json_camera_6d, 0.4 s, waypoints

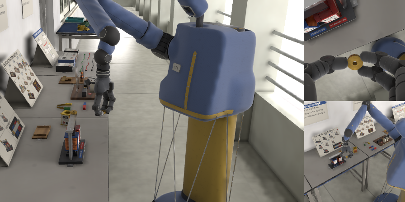R -222 57 1694, -4 94 33, 33 -30 89, 19, tips 0 -23 158, 15 20 160, -15 17 160. Base. Camera 780, 4 -94 -33
{"arm": {"position": [-0.222, 0.057, 1.694], "rotation": [-0.942, -0.145, 0.304, 0.334, -0.299, 0.894], "gripper": 0.019, "thumb": [0.000, -0.023, 0.158], "index": [0.015, 0.020, 0.160], "middle": [-0.015, 0.017, 0.160]}, "base": [0.000, 0.000, 0.000]}

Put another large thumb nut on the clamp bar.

{"arm": {"position": [-0.246, 0.061, 1.661], "rotation": [-0.992, -0.002, -0.127, -0.119, -0.332, 0.936], "gripper": 0.004, "thumb": [0.000, -0.017, 0.155], "index": [0.015, 0.012, 0.157], "middle": [-0.015, 0.013, 0.158]}, "base": [0.000, 0.000, 0.000]}
